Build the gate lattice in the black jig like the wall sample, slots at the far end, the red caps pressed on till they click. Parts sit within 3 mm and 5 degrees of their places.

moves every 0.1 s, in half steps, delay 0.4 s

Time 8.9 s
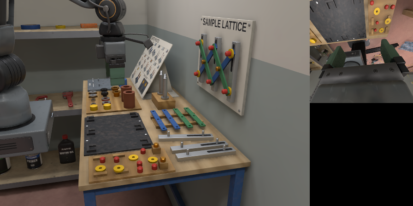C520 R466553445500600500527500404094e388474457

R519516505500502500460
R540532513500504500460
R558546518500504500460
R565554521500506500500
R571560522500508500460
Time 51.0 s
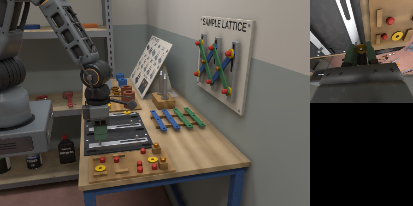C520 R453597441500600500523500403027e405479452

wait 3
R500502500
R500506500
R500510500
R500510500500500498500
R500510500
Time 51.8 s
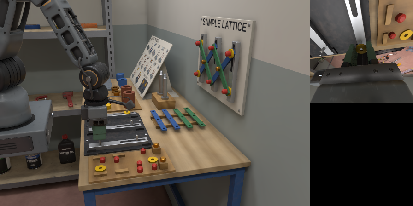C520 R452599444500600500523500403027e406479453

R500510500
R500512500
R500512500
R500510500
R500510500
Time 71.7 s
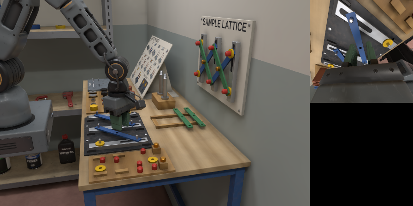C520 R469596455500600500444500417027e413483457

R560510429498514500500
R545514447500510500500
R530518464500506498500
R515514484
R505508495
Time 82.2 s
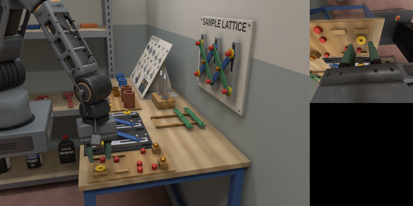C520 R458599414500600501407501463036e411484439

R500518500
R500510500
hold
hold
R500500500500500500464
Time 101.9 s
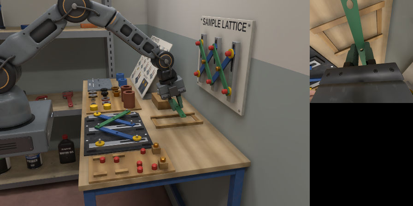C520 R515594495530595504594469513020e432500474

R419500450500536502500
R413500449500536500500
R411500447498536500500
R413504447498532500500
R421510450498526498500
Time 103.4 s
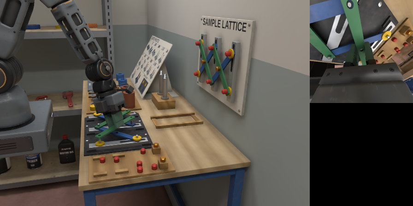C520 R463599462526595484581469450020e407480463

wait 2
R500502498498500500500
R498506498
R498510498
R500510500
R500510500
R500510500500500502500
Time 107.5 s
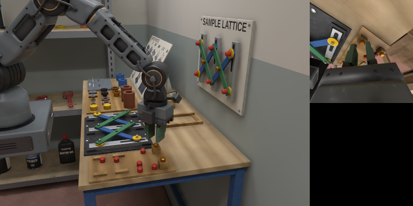C520 R497597437500600500585501448024e430496449

R500500500
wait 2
R500512500
R500522502
R500522502
R500516500
R500510500
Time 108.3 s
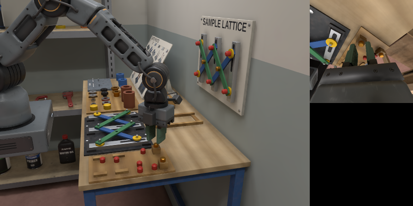C520 R497598437500600500585500447024e430497448

R500506500
R500504500
hold
hold
R500500500500500500476
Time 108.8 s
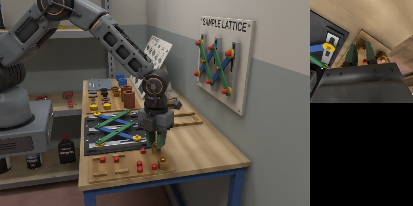C520 R497602437500600500585500447024e432499448

hold
hold
hold
hold
hold
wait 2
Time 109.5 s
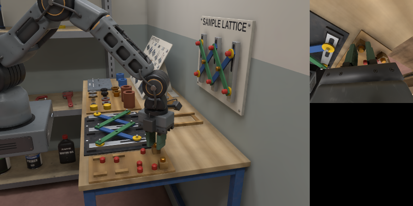C520 R497603437500600500585500447020e433500448

R500472500
R497448504
R479444527500502500500
R461456552500504500500
R448474570500506500500
R441492577500506500500
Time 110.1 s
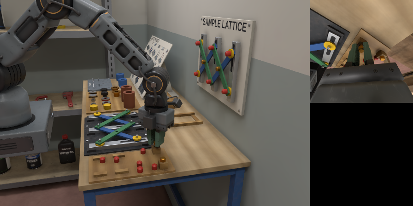C520 R497599437500600500585500447014e432498448

R440500579502508500500
R440500581502508502500
R440500581500508502500
R438500581500510500500
R438500581502508500500
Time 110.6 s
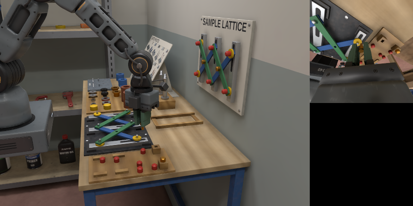C520 R484591454501600500582499443014e421488456

R440500581502508500500
R445506578502508500500
R448512570502506500500
R461518552
R476520533500502502500
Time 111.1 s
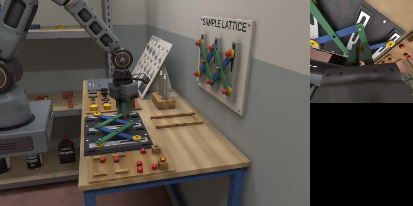C520 R467591476500600500577500437014e410481464

R489516516
R497510506
R500504500
hold
hold
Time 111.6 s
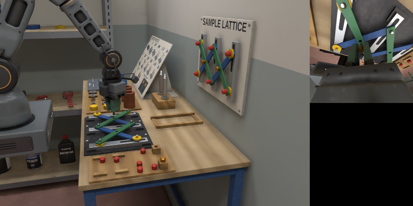C520 R456595491500600500575500433014e406480471

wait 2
R500502500
R500506500500500498500
R500508500
R500510500
R500512500
R500512500
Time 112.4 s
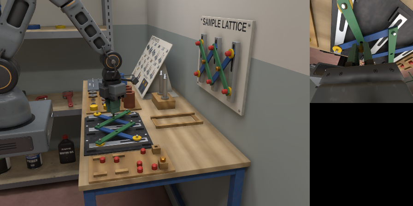C520 R456597491500600500575500433014e407481471

R500510500
R500510500
R500510500
R500510500
R500510498
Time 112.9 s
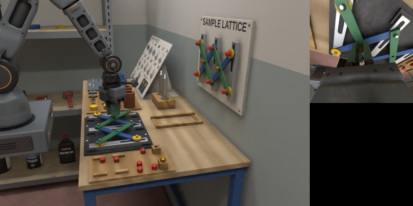C520 R456600491501600500575500433014e409482472

R500508498
R500504500
hold
hold
R500500500500500500510
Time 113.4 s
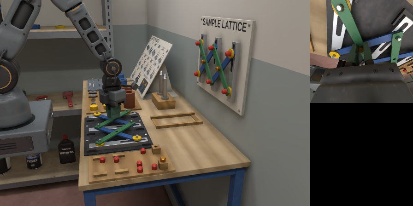C520 R456603491500600500575500433014e411483473

R500500500500500500508
hold
hold
hold
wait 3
R505476493
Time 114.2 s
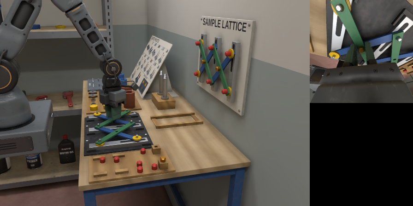C520 R456603491501600500575500433022e411483473

R511456482
R528462452500502500500
R547482425500504500500
R555494412500506500500
R555498410500506500500
R555500410500506500500
R555502410500508500500
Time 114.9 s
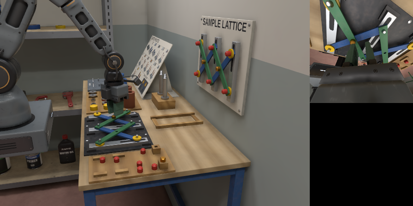C520 R461596483501600500574500433022e408481469

R555502410498508500500
R555502410498508500500
R555502410498508500500
R555502410498506500500
R555500410500506500500
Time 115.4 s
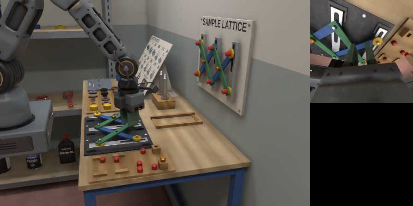C520 R476595458500600501569501428022e416484459

R555502410500506500500
R553504413498506500500
R547506423498506500500
R536506439
R525508460
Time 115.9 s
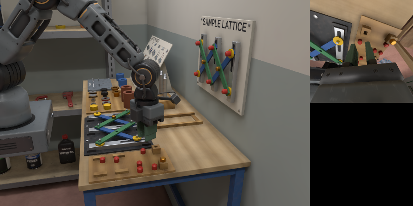C520 R491595433500600501565501424022e426492448

R513508482
R505508497
hold
hold
R500500500
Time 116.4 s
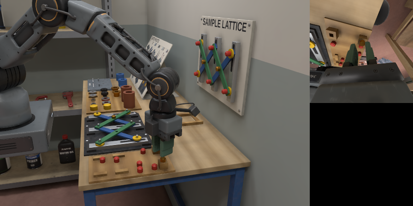C520 R501597416500600501562501422022e433503439

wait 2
R500512500
R500522500
R500520500
R500514500
R498510502
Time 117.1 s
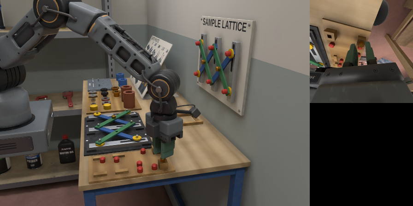C520 R502598416500600500562500422022e434503439

R500508500
hold
hold
R500500500500500500477
hold
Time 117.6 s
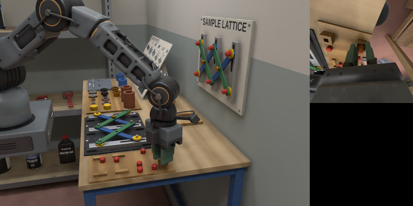C520 R502603416500600500562500422022e435506438

hold
hold
hold
hold
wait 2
R500472500
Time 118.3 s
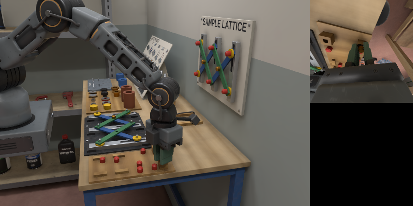C520 R502603416500600500562500422015e435506438

R495446505
R475444528
R454456555
R440476571
R432492578
R432500580
R430500582
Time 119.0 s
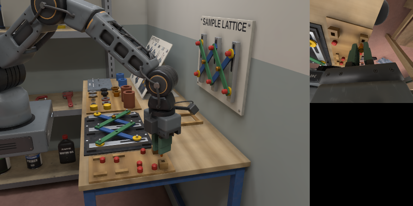C520 R499594419500600500562500422014e431500441

R430500582
R432500580
R435506576
R440512571
R455518553
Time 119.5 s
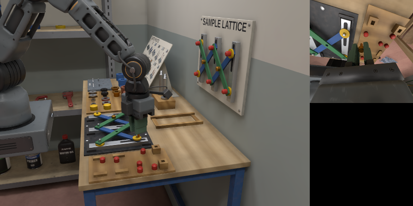C520 R481591440500600500562500422014e418486451

R472522534
R490516514
R497510504
R500504500
hold
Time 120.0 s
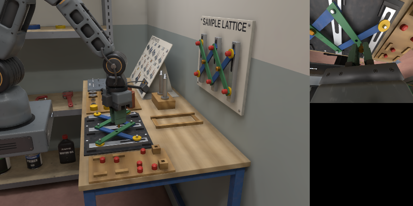C520 R465594460500600500562500422014e409480459

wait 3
R500502500
R500506500
R500508500
R500510500
R500512500
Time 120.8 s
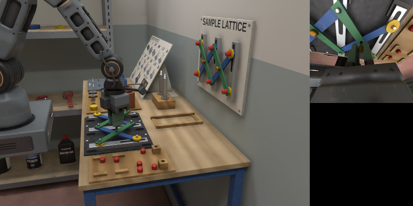C520 R463596462500600500562500422014e410481460

R500510500
R500510500
R500512500
R500512500
R500510500
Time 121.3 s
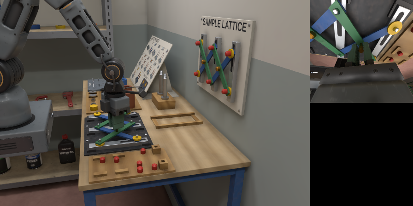C520 R463599462500600500562500422014e412482460

R500510500
hold
R500502500
hold
hold
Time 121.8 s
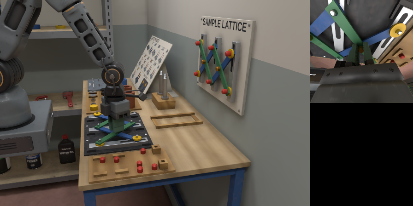C520 R463602462500600500562500422014e414483460

R500500500500500500510
R500500500500500500508
hold
hold
hold
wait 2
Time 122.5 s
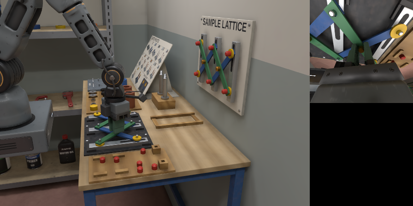C520 R463603462500600500562500422021e415484460

hold
R503478496
R510458487
R530462464
R552478442
R562492429
R560500429
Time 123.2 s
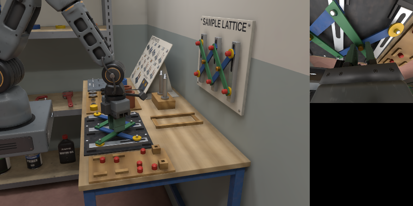C520 R464599461500600500562500422022e414483460

R558506431
R555510436
R540514452
R525516470
R512512486
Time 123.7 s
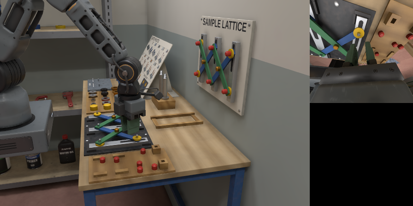C520 R478595444500600501562501422022e417486453

R505508497
hold
hold
hold
hold
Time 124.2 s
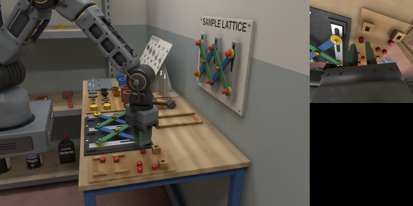C520 R486599435500600500562500422022e425492448

hold
R498520500
R498540500
R500540500
R500528500
R500516500
R500510500
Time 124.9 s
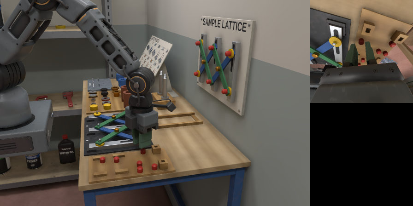C520 R486602435500600500562500422022e426493448

hold
hold
R500500500500500500477
hold
hold
